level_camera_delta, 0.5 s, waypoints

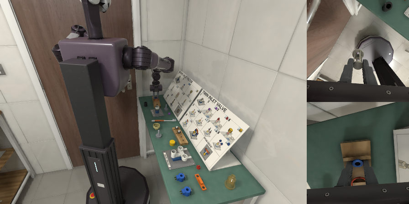R 24 670 1288, 0 100 0, 100 0 8, 23. L -250 486 1151, 0 100 0, 66 0 -75, 19. Base. Camera 701, 0 49 87, 100 0 0

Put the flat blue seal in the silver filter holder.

R501497491500500500497 L501500500499500500482 B500500500
